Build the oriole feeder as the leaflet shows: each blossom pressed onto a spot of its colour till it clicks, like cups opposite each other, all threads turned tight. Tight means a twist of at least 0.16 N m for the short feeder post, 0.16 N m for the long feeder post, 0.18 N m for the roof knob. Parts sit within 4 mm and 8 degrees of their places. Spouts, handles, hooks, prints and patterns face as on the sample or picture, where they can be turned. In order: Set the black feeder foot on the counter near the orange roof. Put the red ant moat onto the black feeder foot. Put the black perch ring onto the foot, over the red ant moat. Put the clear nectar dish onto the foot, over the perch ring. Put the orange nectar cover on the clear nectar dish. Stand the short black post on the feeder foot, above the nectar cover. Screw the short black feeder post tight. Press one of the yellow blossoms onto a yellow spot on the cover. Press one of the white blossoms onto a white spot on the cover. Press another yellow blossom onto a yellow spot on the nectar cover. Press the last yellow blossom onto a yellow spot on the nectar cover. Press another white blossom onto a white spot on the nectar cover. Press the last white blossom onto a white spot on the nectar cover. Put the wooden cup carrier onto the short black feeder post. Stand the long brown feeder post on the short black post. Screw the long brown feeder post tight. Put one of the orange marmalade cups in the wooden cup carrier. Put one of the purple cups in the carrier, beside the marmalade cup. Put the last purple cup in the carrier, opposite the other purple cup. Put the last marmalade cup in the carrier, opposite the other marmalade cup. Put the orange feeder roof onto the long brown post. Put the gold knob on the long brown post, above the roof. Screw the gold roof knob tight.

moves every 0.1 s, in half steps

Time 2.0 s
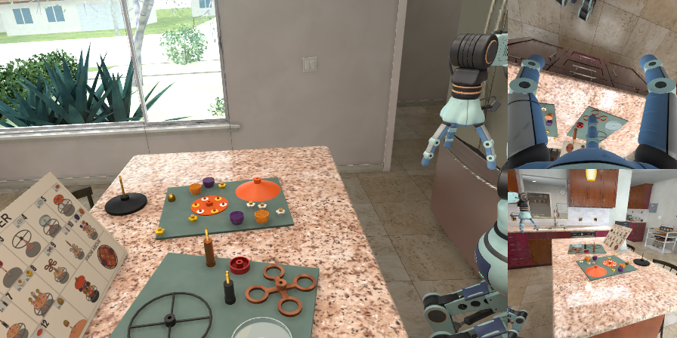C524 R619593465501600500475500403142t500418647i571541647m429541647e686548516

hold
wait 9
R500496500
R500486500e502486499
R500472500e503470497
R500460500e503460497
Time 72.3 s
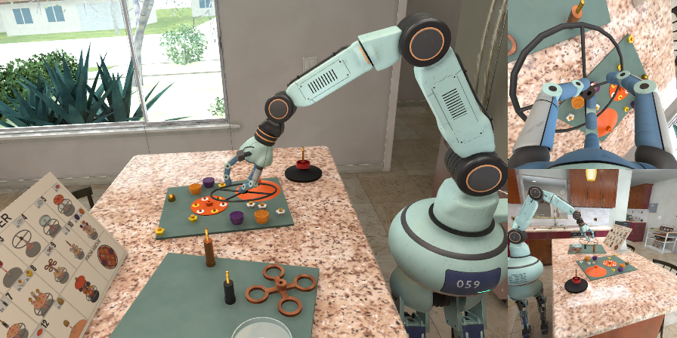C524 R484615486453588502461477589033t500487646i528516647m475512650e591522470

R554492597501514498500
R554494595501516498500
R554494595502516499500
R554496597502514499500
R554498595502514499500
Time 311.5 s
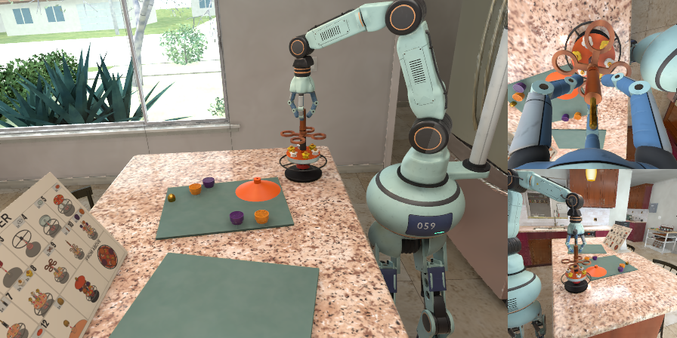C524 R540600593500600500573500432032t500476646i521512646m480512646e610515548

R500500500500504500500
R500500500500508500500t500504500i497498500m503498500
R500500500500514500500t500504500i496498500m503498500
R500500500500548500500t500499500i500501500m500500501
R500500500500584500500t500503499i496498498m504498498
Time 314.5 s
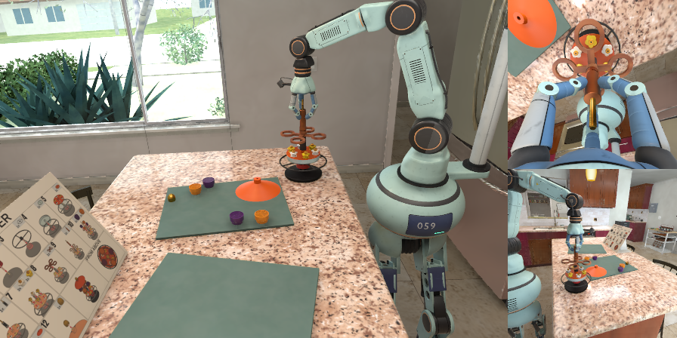C524 R540601593500600500590500544018t500483646i515509645m486509645e610515549

R498500501500604500500
R500500500500602500500
R500500500500598500500
R500500500500560500500
R500500500500522500500i488494494m510492495
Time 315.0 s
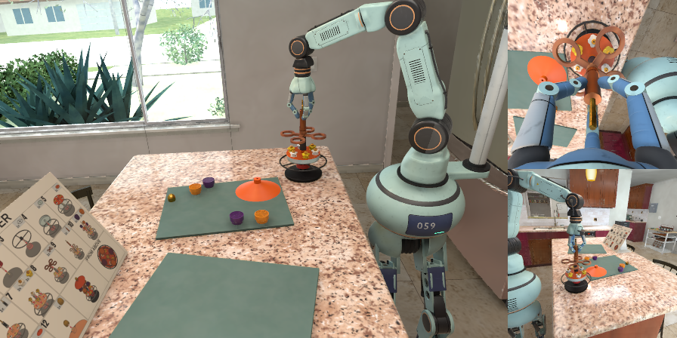C524 R540601593501600500592499462018t500483646i515509645m486509645e610515549

hold
hold
R500500500500498500500t500507497i491495496m508494496
R500500500500496500500t500502499i497498499m503498499
R500500500500494500500t500499500i501500500m499501500
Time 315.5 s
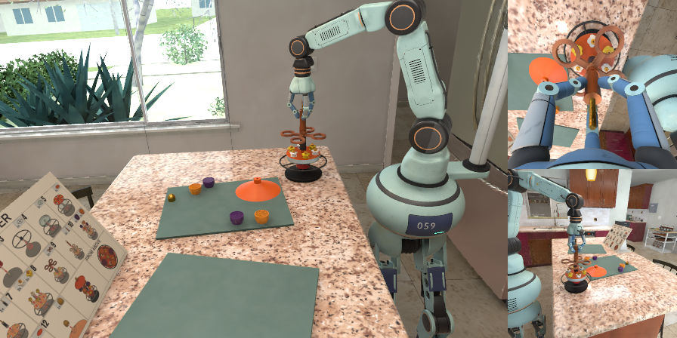C524 R540601593500600500592499462019t500482646i516509646m485508646e610515549

R500502500500484500500t500497500i503501500m497502500
R500502500500450500500t500497500i503502500m497502500
R500500500500416500500
R500500500500400500500t500498500m498501500
R500500500500398500500t500498500i502501500m498501500
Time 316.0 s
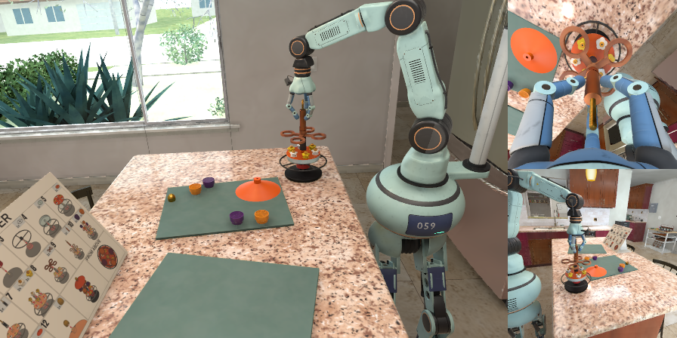C524 R540601593500600500599500515027t500479646i519511646m482510646e610515549

R500500500500394500500t500498500
R500500500500394500500t500498501i502501501m498501501
R500500500500396500500
R500500500500396500500
R500500500500396500500
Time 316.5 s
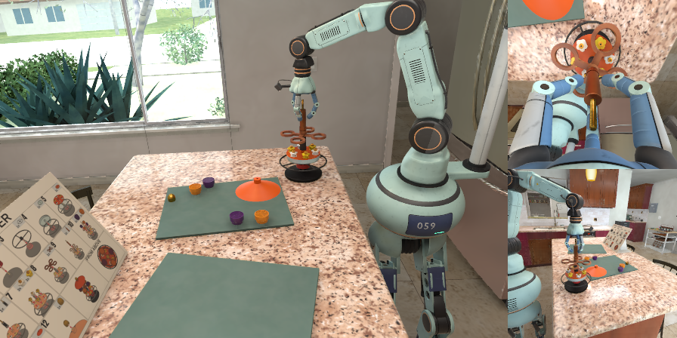C524 R540601593500600500541500591032t500476647i521513647m480512647e610515549

R500500500500396500500
R501500502500396500500
R501500502501398498500
R500500500501398498500
R498500499500398500500
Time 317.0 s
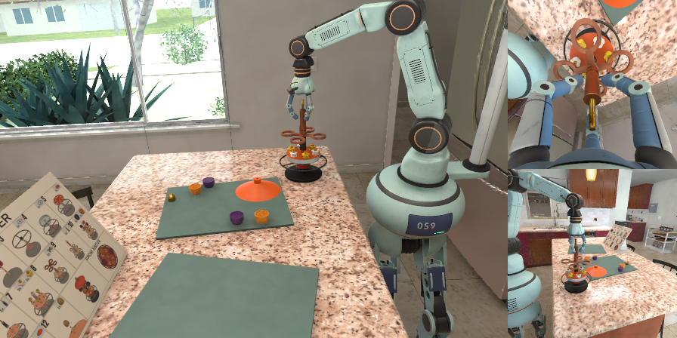C524 R540601594501600500448500585032t500476647i521513647m479512647e610515549

R500500500500394500500
R500500500499396498500
R500500500499396498500
R498500501500394500500
R500500500500396500500
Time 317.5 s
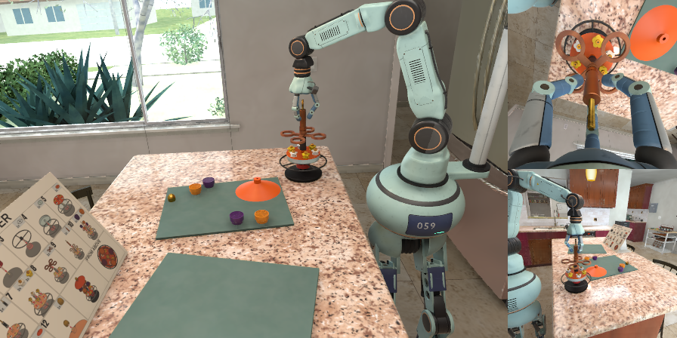C524 R540601594500600500400500503032t500476647i521513647m479512647e610515549

R500500500499398498500
R500500500499398498500
R500500500500396500500
R500500500500396500500
R500500500500396500500
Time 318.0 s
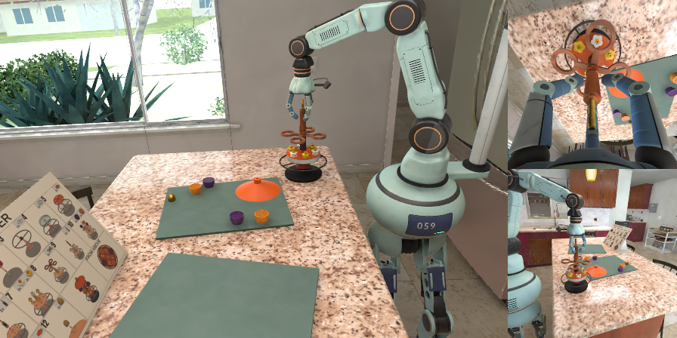C524 R540601594500600500442500418032t500476647i521513647m479512647e610515549

R500500500500398500500
R500500500500398500500
R500500500500394500500
R500500500500396500500
R500500500502396499500
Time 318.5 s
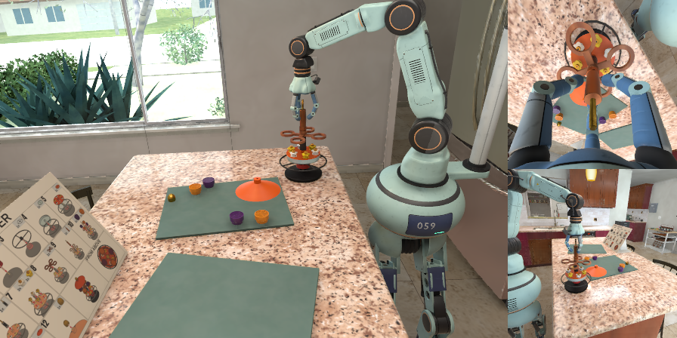C524 R540601594500600500535500406032t500476647i521513647m479512647e610515549

R500500500502402499500
R500500500500440500500
R500500500500480500500
hold
hold
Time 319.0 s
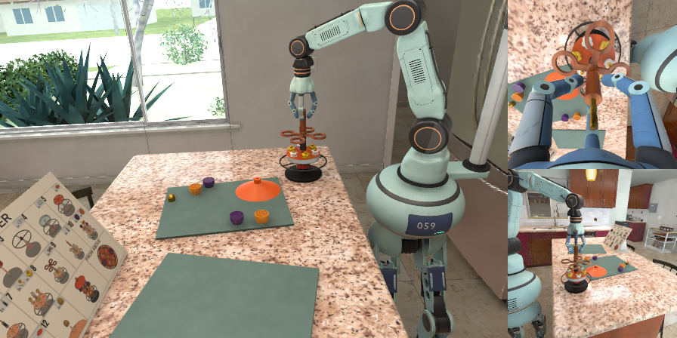C524 R540601594500600500574500432032t500476647i521513647m479512647e610515549

R500500500500502500500t500506500i495497500m505498500
R500500500500504500500
R500500500500506500500t500506500i495497500m505497500
R500500500500516500500t500503499i496498499m503498499
R500500500500550500500t500506497i492495496m507495496
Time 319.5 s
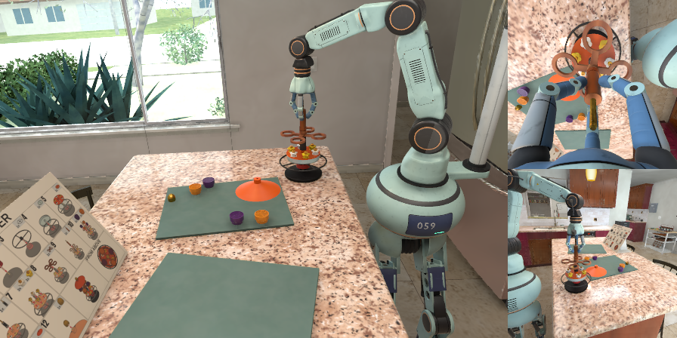C524 R540601594500600500565500424021t500482647i517510647m484510647e610515549

R500500500500584500500t500507496i490494495m509494495
R500500500500600500500t500506497i491496496m507495496
R500500500500602500500t500506497i490496495m508495496
R500500500500602500500t500508497i488495494m510494495
R500500500501604502500m510493495
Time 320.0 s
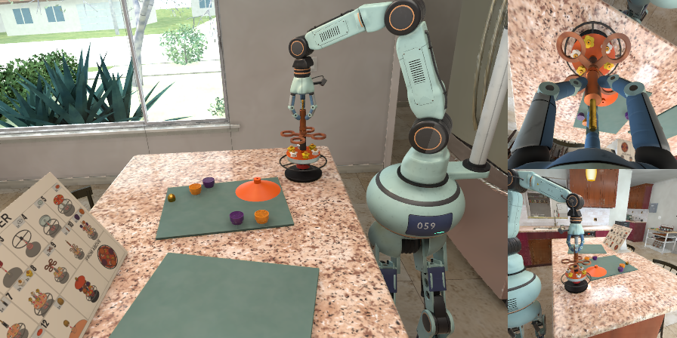C524 R540601594501600500477500403019t500483646i516508646m485509646e610515549

R500498500501604502500t500509496i487495494m511493494
R500498500500606500500m510493495
R499500498498604501500t500508496i488495494m510494495
R499500498501604502500i489495495
R500500500501604502500t500508497i489496495m509495495
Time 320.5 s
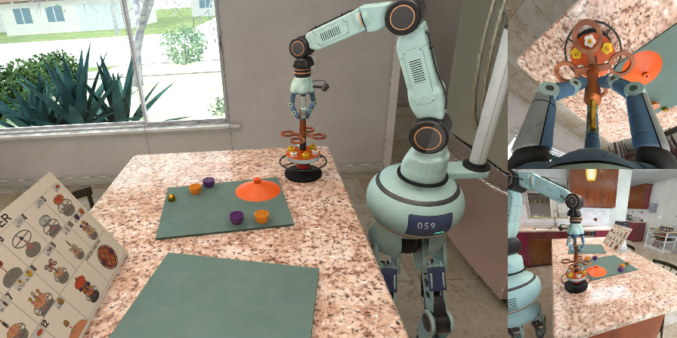C524 R540601594500600501406501465019t500483646i516508646m485509646e610515549

R499500498500604500500m509494495
R499500498500604500500m510494495
R498500501500604500500
R498500501501604502500
R498500501501604502500t500507497i490496496m509495496
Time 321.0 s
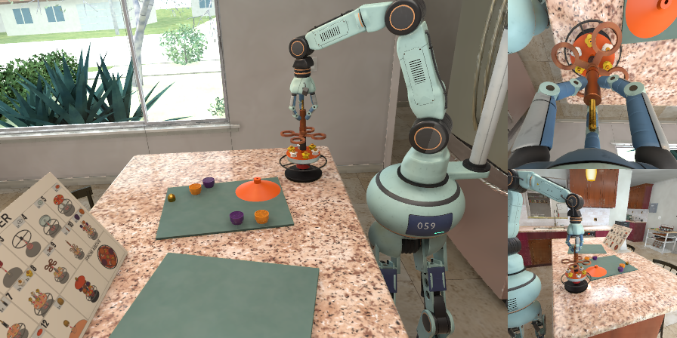C524 R540601594501600500419500559019t500483646i516509646m485508646e610515549

R498500501501606502500i491497496m508495496
R498500501501604502500
R498500501501604502500t500506497i492497496m508496496
R498500501498604501500
R498500501500604500500
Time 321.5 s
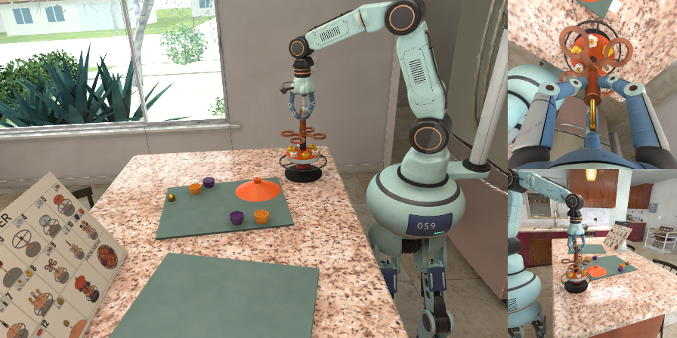C524 R540601593501600500504500600019t500483646i515509646m485509646e610515549

R498500501501604502500t500507497i491497496m509495496
R500500500501604502500t500508497i490496496m510494495
R500500500500604500500i490495495m511494494
R498500501500604500500i489495495
R500500500501604502500i490495495m510494495
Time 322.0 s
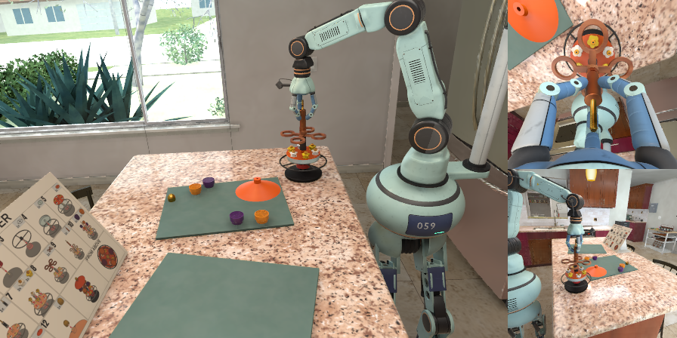C524 R540601593500600500586500552019t500484646i515509646m485509646e610515549

R501500502501604502500t500506497i490496495m509494495
R501500502500604500500m509494496
R500500500500604500500i491497496m508495496
R500500500500598500500m509495496
R500500500500560500500t500507497i490496495m509494495
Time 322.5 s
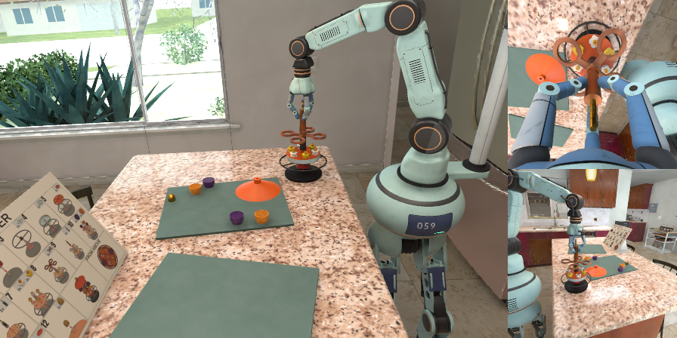C524 R540601594500600500593500464019t500483646i515509646m485509646e610515549

hold
R500500500500504500500
hold
Rt500508497i489495495m510494495
Rt500506497i492496496m508495496
R500500500500498500500t500502499i497499499m503498499
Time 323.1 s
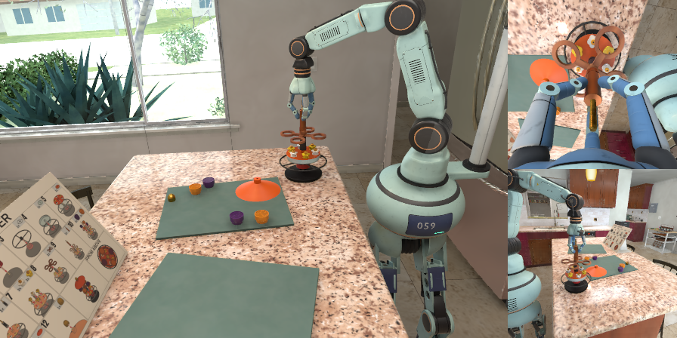C524 R540601594500600500592500460019t500483646i516509646m485509646e610515549

R500500500500496500500t500499500i501501500m499501500
R500500500500492500500t500497500i503502500m497502500
R500500500500484500500t500495500i504502500m496502500
R500500500500452500500
R500500500500416500500t500497500
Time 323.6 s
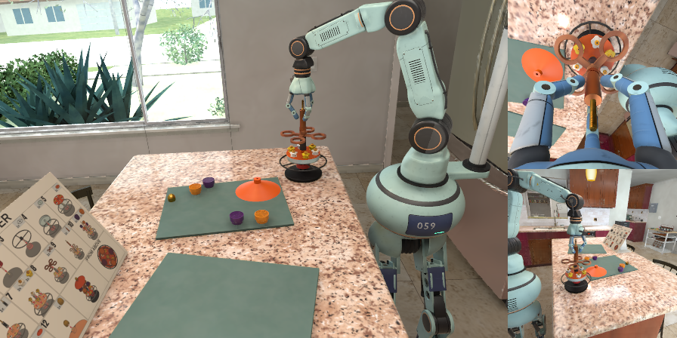C524 R540601594500600500599500486029t500478646i520511646m481511646e610515549

R500500500499398498500t500498500m498501500
R500500500501396498500
R500500500500398500500
R502498499500396500500t500499500i501500500
R502498499500394500500
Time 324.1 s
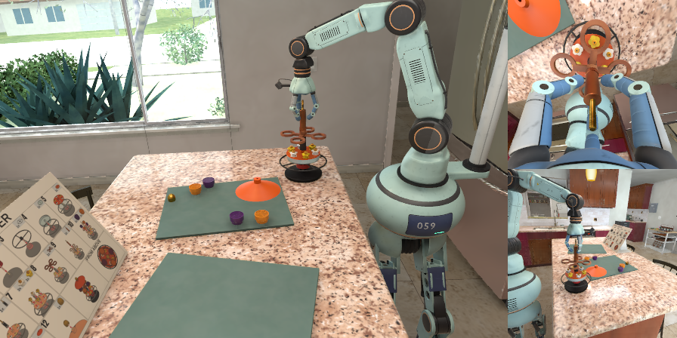C524 R540601594501600500567499574031t500476646i521512646m479512646e610515549

R500500500500394500500
R500502500500396500500
R500500500499396498500
R500500500499394498500
R500500500500396500500
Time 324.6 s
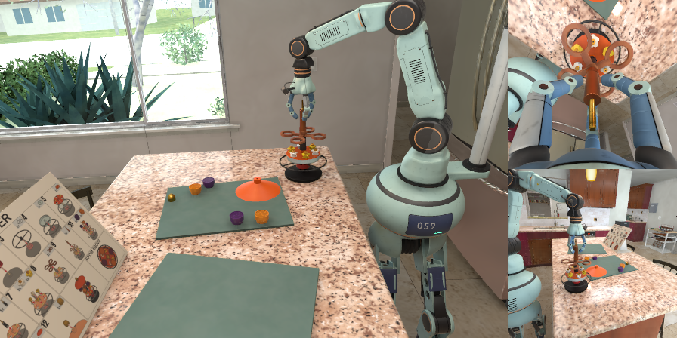C524 R540601594501600500475500597032t500476646i521512646m479512646e610515549

R500500500500396500500
R500500500499396498500
R500500500499396498500
R500500500500396500500
R500500500500396500500
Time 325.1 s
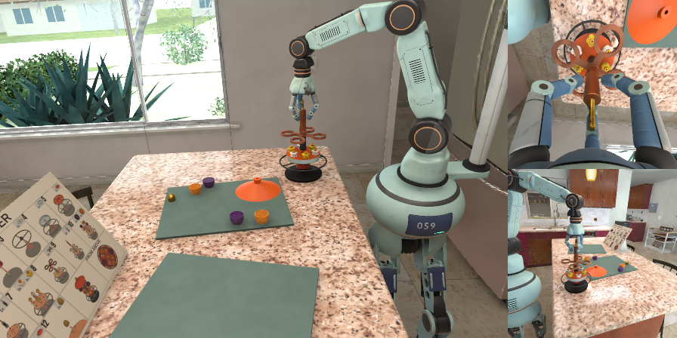C524 R540601593500600500405500532032t500476646i521512646m479512646e610515549

R500500500500396500500
R500500500499396498500
R500500500499398498500
R500500500500396500500
R500498500500396500500
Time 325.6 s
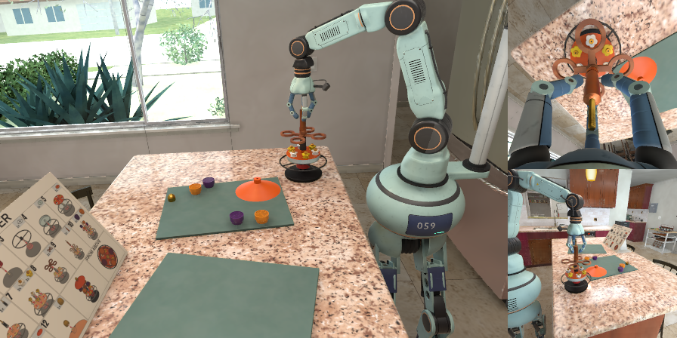C524 R540601594500600500421500439032t500476646i521512646m479512646e610515549

R500498500500398500500
R500500500500396500500
R500500500500396500500
R500500500502396499500
R500500500502394499500
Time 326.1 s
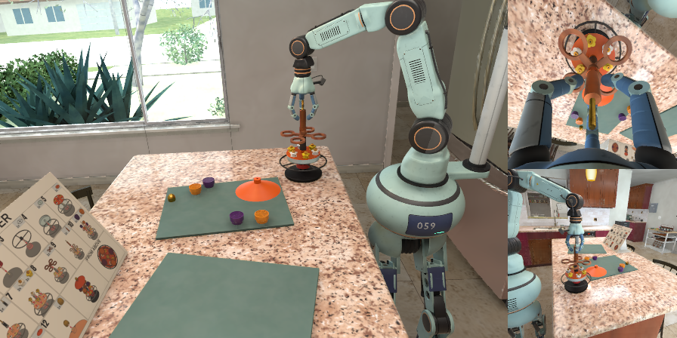C524 R540601594500600500507500400032t500476646i521512646m479512646e610515549

R500500500499396498500
R500500500499396498500
R500500500500404500500
R500500500500440500500
hold
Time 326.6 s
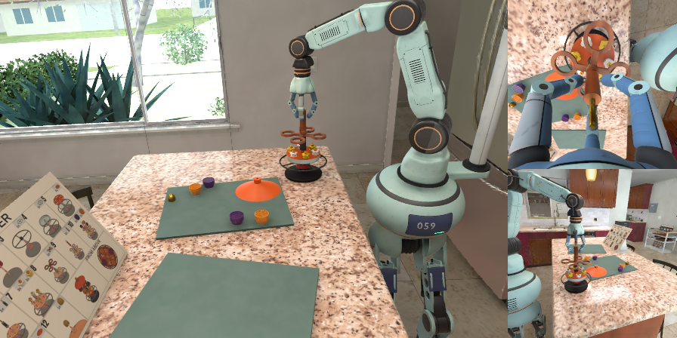C524 R540601594501600500574499432032t500476646i521512646m479512646e610515549

hold
hold
R500500500500502500500t500504500i496498500m504498500
R500500500500504500500
R500500500500506500500i496498500
R500500500500516500500t500504500i496498500m504498500
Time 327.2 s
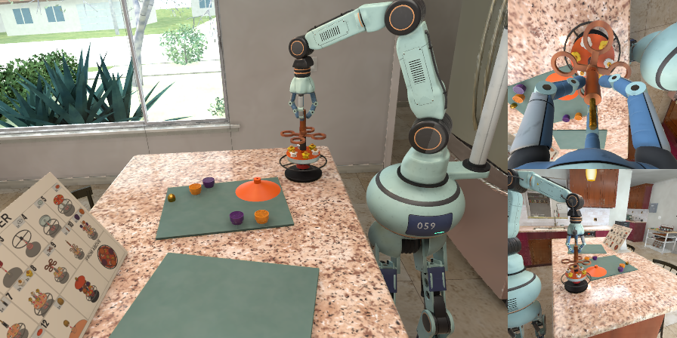C524 R540601594501600500571499430024t500480646i517510647m483510646e610515549

R500500500501548502500t500502500i496498499m503498499
R500500500501580502500t500505498i492496496m508496496
R499500498500596500500t500508496i488493493m511493494
R499500498500598500500t500509496i487494493m512492494
R500500500500600500500m510493494
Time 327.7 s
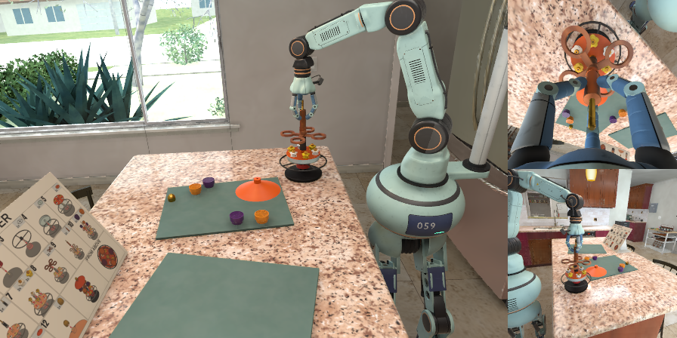C524 R540601593501600500500500400019t500482645i516507646m486509645e610515549

R500498500500600500500
R500498500500598500500
R499500498501600502500i488496494
R499498498501598502500
R500498500500598500500
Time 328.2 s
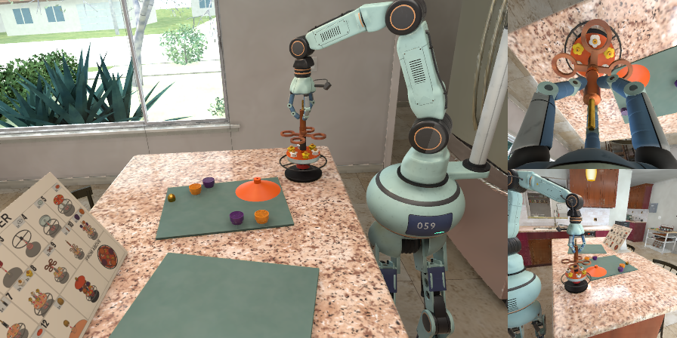C524 R540601593500600500420501440019t500482645i515508645m485509645e610515548

R498500501498598501500
R498498501501600502500
R500498500501600502500
R498500499500600500500
R498500501498600501500
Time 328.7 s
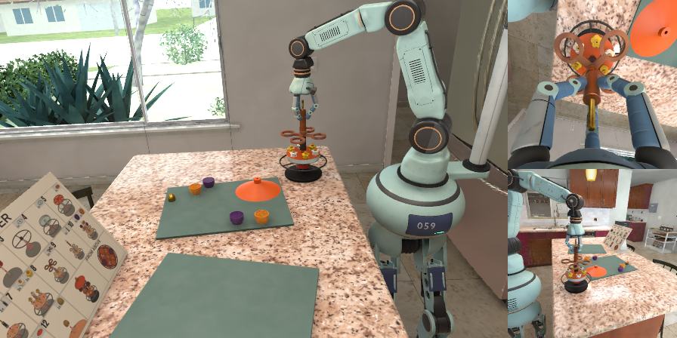C524 R540601593501600500404501529018t500482646i515507645m485509645e610515549

R500498500501598502500
R500498500501598502500
R498500501500592500500
R498498501500558500500
hold
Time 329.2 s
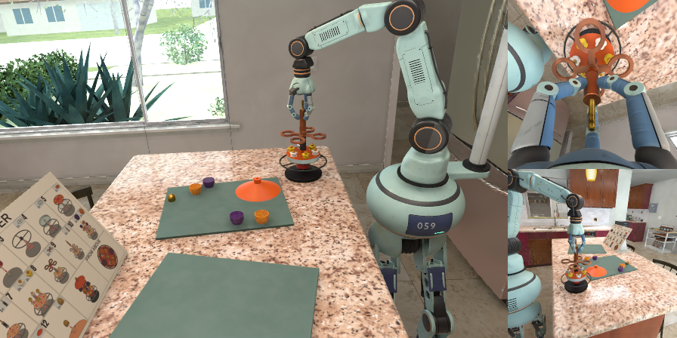C524 R540601594501600500448500585018t500483645i515508645m485509645e610515549

hold
hold
R500498500500508500500t500515492i481491489m519488488
R500498500500514500500t500523486i471486480m528482479
R500498500500516500500t500524486i471485479m529482478
